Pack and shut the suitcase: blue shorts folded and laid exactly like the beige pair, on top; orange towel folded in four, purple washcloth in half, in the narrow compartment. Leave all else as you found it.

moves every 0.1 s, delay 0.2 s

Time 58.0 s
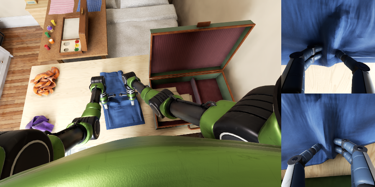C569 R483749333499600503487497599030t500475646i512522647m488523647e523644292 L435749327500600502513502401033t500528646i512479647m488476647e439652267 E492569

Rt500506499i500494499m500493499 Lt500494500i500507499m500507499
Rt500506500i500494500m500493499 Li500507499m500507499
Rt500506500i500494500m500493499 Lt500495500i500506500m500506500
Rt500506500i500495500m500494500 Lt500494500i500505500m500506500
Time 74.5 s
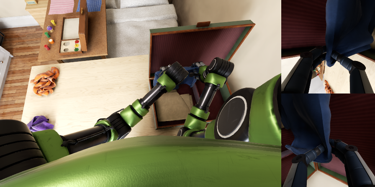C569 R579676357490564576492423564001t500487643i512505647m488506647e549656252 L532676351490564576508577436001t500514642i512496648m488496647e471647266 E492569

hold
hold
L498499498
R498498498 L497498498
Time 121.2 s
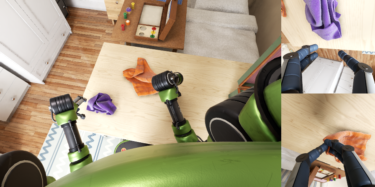C566 R542677340506595529408516465000t500492645i512499646m488505647e555655244 L412688316504584555445548431050t500534645i512467647m488467647e446655218 E485566

R511510489 L539497512500519506500
R511510489498501500500 L541498513500519506500
R511510489499501501500 L544499514500519506500
R511510490499502501500 L545500515500519505500
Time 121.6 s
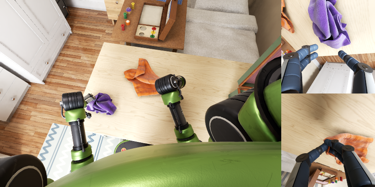C566 R545680337505596528407515467000t500492645i512499646m488505647e557654239 L424687319510585552428542445050t500534645i512467647m488467647e443655218 E485566

R511510489499502501500 L546501515500518505500
R511510489 L546501515499518506500
R511511489499501500500 L547502515499518506500
R512511489499502500500 L547503515499517507500
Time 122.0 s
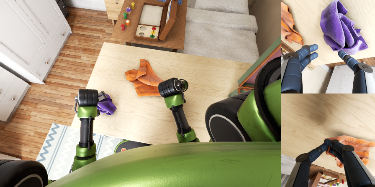C566 R549684334505596526406513468000t500492645i512499646m488505647e557652234 L439687324515586549415537462050t500534645i512467647m488467647e440656221 E485566

R512511489499502501500 L547504514499517507500
R513512488498502501500 L547505513498516508500
R513513487498502501500 L547506512496516509500
R514513486 L547507512495516509500
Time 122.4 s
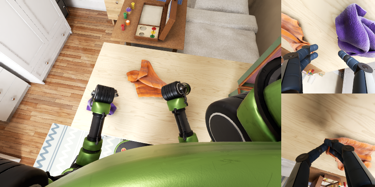C566 R552687331505597525406513469000t500492645i512499646m488505647e557651229 L453688328517588545407530477050t500534645i512467647m488467647e439657228 E485566

R514513486499502501500 L545507510494516510500
R515513486499502501500 L543508508493515510500
R515514486499502501500 L539509506491514511500
R514514486499502500500 L536510504490513510500
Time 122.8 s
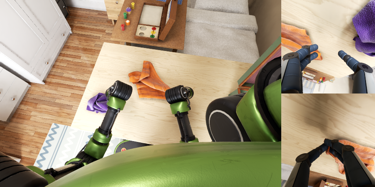C566 R557691326504597523405511471000t500492645i512499646m488505647e555649224 L469690333516591538402519494050t500534645i512467647m488467647e443657238 E485566

R513513487499502500500 L531509503490511509500
R511510489499502500500 L525507502492509508500
R508508491 L519505501493507506500
R506505493499501500500 L513504500495505504500
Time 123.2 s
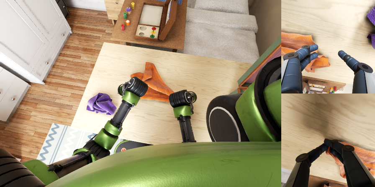C566 R562697321504598522404510474000t500492645i512499646m488505647e552647219 L483694335508597524401505511050t500534645i512467647m488467647e450655248 E485566

R503503495 L507502499497503502500
hold
hold
hold
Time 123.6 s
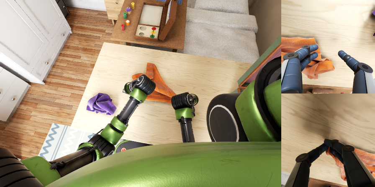C566 R564699319504598520404509475000t500492645i512499646m488505647e550646217 L489696335503598517401500517050t500534645i512467647m488467647e455654253 E485566

hold
hold
L499500499
R499499500 L498500499
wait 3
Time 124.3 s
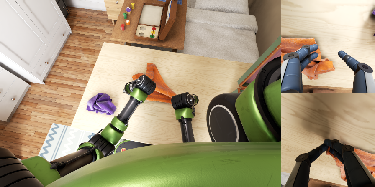C566 R564699319504598520404509475000t500492645i512499646m488505647e550646217 L489696335503598517402500517050t500534645i512467647m488467647e455654253 E485566

R499500499500500501500 L502500499499500500500
R499500500 L505501500
R498500501499501502500 L508502501498500500500
R497501502 L511504502497499500500
R496502503498501502500 L514506503496499500500
